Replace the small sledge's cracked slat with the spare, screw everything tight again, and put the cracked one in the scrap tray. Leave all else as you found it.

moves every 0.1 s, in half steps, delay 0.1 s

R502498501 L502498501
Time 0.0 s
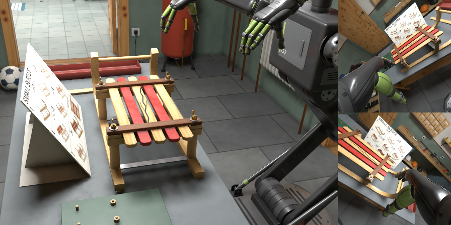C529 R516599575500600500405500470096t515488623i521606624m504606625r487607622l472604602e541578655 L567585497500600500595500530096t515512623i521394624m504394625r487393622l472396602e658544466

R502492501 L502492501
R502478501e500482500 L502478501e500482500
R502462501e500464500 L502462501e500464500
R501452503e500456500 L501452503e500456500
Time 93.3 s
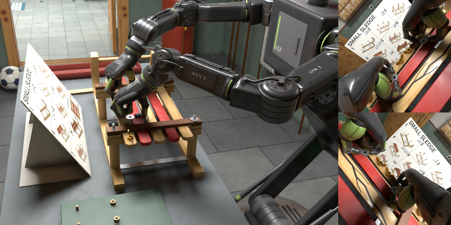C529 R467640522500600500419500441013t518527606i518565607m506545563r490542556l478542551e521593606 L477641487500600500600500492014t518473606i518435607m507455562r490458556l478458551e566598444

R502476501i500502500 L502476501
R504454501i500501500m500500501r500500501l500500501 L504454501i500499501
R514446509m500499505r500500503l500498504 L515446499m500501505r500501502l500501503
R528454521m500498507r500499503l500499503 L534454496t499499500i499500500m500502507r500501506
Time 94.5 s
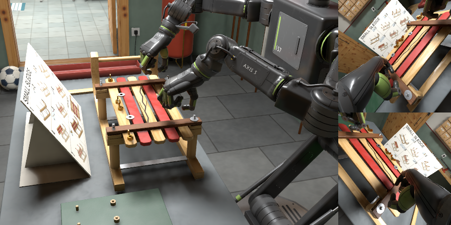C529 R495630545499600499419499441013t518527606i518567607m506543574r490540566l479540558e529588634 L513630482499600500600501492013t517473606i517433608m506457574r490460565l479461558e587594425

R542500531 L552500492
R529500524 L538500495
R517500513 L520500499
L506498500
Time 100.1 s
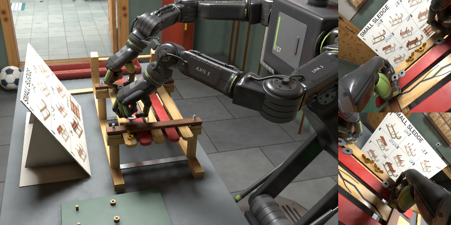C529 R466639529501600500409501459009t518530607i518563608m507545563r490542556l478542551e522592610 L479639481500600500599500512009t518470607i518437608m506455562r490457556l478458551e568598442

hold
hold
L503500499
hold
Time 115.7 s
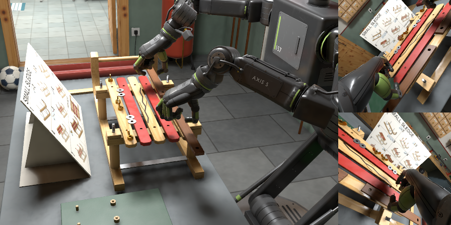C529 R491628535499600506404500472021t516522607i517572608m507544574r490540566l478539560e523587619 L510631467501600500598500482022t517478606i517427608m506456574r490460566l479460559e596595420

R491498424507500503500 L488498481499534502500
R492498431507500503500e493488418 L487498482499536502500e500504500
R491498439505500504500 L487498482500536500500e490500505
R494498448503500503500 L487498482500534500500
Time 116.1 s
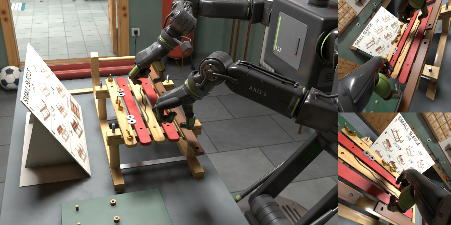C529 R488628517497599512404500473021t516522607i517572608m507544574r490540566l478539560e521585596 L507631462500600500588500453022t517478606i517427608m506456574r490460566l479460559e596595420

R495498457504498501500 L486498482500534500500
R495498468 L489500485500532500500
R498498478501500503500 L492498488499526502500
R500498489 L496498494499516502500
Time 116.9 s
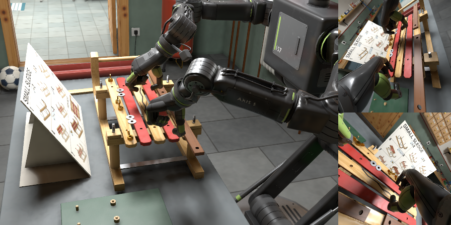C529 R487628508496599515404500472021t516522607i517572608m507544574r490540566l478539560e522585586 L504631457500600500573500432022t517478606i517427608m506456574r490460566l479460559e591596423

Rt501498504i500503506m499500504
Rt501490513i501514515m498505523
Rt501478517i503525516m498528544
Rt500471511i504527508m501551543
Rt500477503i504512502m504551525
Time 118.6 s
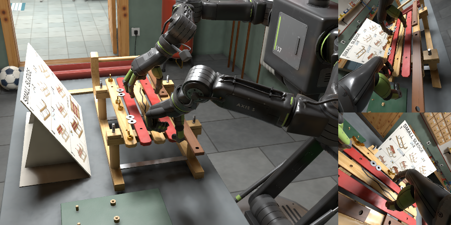C529 R487628508496599515404500472058t515510624i523582625m506583625r490540566l478539560e522585586 L503636458500600500573500432022t517478606i517427608m506456574r490460566l479460559e592598423

Ri500496500m500496500l501500500 L501512503
Rt500503500 L502510501
Rt500501500i500499500m500499500 L502508501
Rt500509499i500497499m500496499r500500499l500500499 L501506503
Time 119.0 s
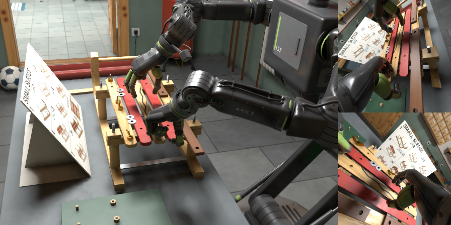C529 R487628508496599515404500472047t515515624i523577625m506577625r490540566l479539559e522585586 L503640458500600500573500432022t517478606i517427608m506456574r490460566l479460559e592600423

Rt500502500i500499500m500499500r500499500l499500500 L503506503
Rt500505500i500496500m500497500r500500499l500500499 L503508503
Rt500498500i500500501m500501500r500500501l500500501 L501508503
Ri500501500m500501500 L501508503
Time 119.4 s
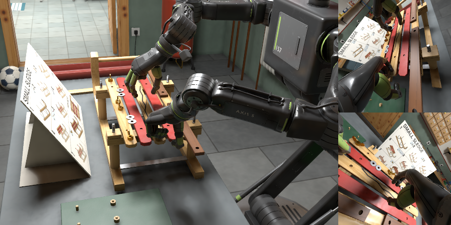C529 R487628508496599515404500472041t515519624i523575625m506575625r490540566l478539559e522585586 L503641458500600500573500432021t517478606i517428607m506456574r490460566l479460559e592600423

hold
L503504503i499499501
hold
Li499498502
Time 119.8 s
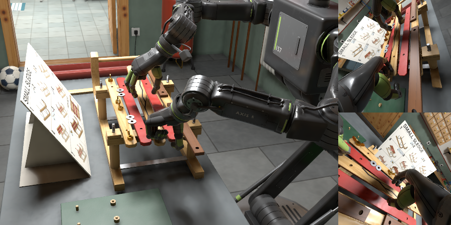C529 R487628508496599515404500472043t515518624i523576625m506576625r490540566l478539560e522585585 L503642458500600500573500432021t517478606i517429607m506456574r490460566l479460559e592601423

hold
hold
hold
Li499497501
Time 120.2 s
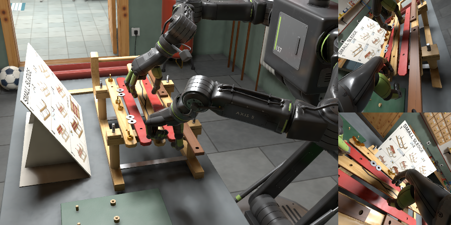C529 R487628508496599515404500472043t515518624i523576625m506576625r490540566l478539560e522585585 L503642458500600500573500432021t517478606i517429607m506456574r490460566l479460559e592601423

hold
hold
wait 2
R499498504
Li499497502
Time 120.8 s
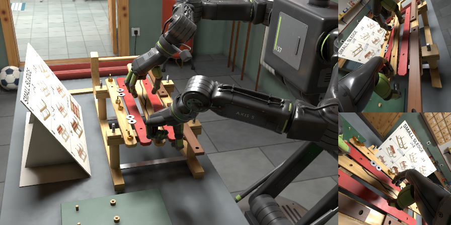C529 R487628508496599515404500472043t515518624i523576625m506576625r490540566l478539560e522585586 L503642458500600500573500432021t517478606i517428607m506456574r490460566l479460559e592601423

hold
hold
hold
hold
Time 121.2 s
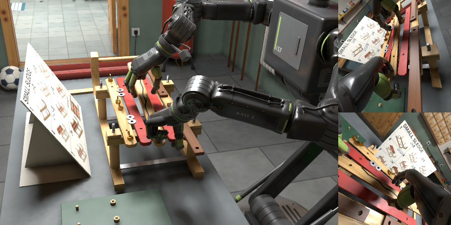C529 R487628508496599515404500472043t515518624i523576625m506576625r490540566l478539560e522585586 L503642458500600500573500432021t517478606i517428608m506456574r490460566l479460559e592601423

R503506499502502501500 Li499497501
R503514497
R504518495502502501500 Li499496501
R504514495
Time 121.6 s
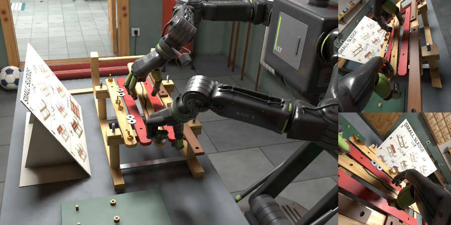C529 R487631507495599517404500473043t515518624i523576625m506576625r490540566l478539560e522586584 L503642458500600500573500432021t517478606i517428607m506456574r490460566l479460559e592601423

R504506500
R501500503 Li499497502
hold
R501498503
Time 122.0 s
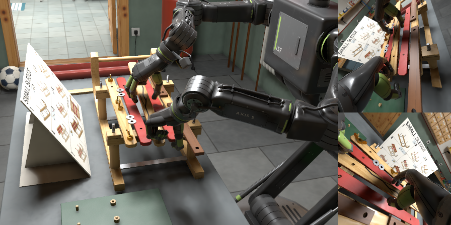C529 R487632507495598517404500474043t515518624i523576625m506576625r490540566l478539560e522586583 L503642458500600500573500432022t517478606i516427608m506456574r490460566l479460559e592601423

hold
Li500498501
hold
Rt500505500i500495500m500495500 Li500499501
hold
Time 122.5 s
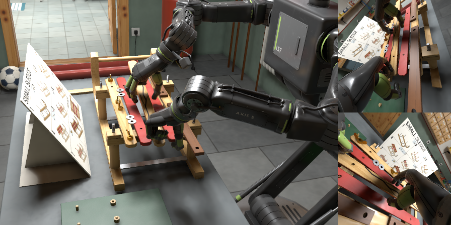C529 R488632507495598517404500473043t515518624i523576625m506576625r490540566l478539560e522587583 L503642458500600500573500432022t517478606i517427608m506456574r490460566l479460559e592601423

Ri500495500m500495500
Rt500503500i500495500m500495500
Rt500503500i500495500m500496500
Rt500503500i500495500m500495500
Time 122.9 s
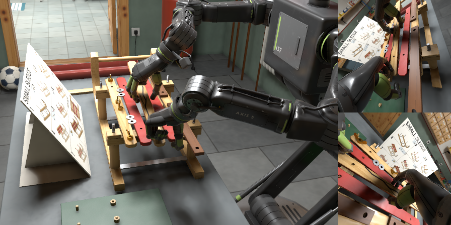C529 R488632507495598517404500473032t515523624i523570625m506570625r490540566l478539560e522587583 L503642458500600500573500432022t517478606i517427608m506456574r490460566l479460559e592601423

Rt500503500i500495500m500495500
Rt500499500i500501500m500498500
Rt501510498i500496499m500497499r500500498l501500499 Li500499501
Rt502521494i499491497m500492496r500500497l501500497
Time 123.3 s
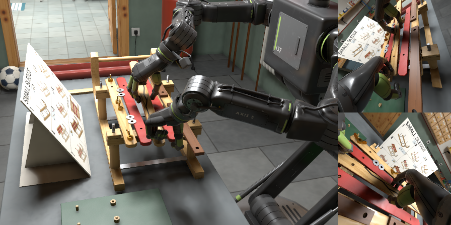C529 R487632507495598517404500473028t515523624i524567626m506566626r490540566l478539560e522586583 L503642458500600500574500432022t517478606i517427608m506456574r490460566l479460559e592601423

Rt502529491i498486496m499488495r500500497
Rt502527491m499488495r500500497l501500497 Li500500501
Rt502527491i498485496m499487495r500500497
Rt503527491r500500497l501500498
Rr500500497l500500498
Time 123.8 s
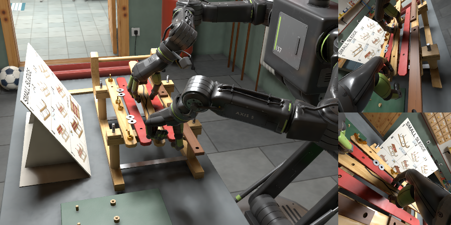C529 R488632507495598517404500473024t515526624i523566626m506566625r490540562l479539556e522586583 L503642458500600500574500432022t517478606i517428608m506456574r490460566l479460559e592601423

hold
Rr500501497l500500498 L504494501
L504484501
R500498504492500499500 L504476495i499500500
R502496505484498496500r499501498l500501499 L505474487i500501499
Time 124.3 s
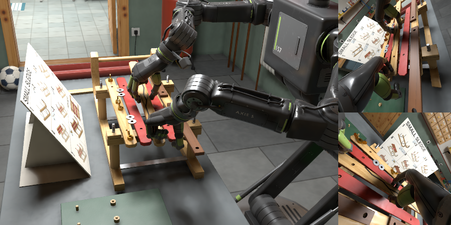C529 R487632507496599516404500473024t515526624i523565626m506565625r490541558l479539553e522587584 L503640457500600500573500432022t517478606i517427609m506456574r490460566l479460559e592600423

R502496505481498495500 L511474472e509484493
R500496506482500495500 L516472459500498500500
R500492504484500496500r500502499l500501499 L522464459500486500500
R501488503486500497500 L528458466500472500500
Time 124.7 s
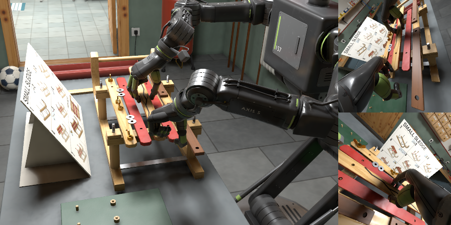C529 R487632507499600504404500473024t515526624i523565626m506565625r490541557l478540552e521589589 L505635451500600500574500432021t517478606i517428608m506456574r490460566l479460559e595597421

R503482503 L531456480500466500500
R502478505496500499500 L534460496500464500500
R501464503500498500500 L534470511500464500500
R502456507504498501500 L536480524500466500500
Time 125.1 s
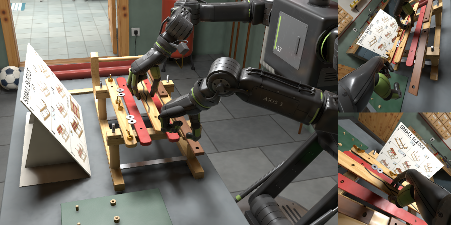C529 R488628507501600498404500473024t515526624i523565626m506565625r490543556l478541551e521588592 L513626446500600500589500455021t517478606i517428608m506456574r490460566l479460559e606593416

R501458526504492501500e499474519 L537486538500466500500
R500466551502482501500e499478553 L540488547500464500500
R499476581500474500500 L540490552498464499500e510486497
R498484600501468498500 L540492554499464497500e501488498
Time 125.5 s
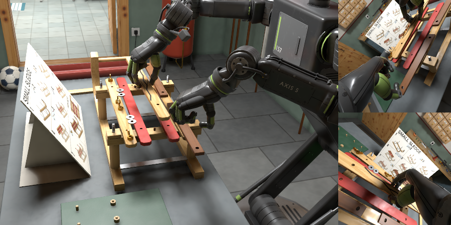C529 R487621512500600500406500466024t515526624i523565626m506565625r490543556l478541551e521584598 L520624453499600500597501477021t517478606i517428608m506456574r490460566l479460559e610592415

R497490608500464500500 L537492555501464498500
R499494609500462500500 L540498554501466498500
R501490605500462500500 L539492549500466500500
R501492605501464498500 L537494544500468500500
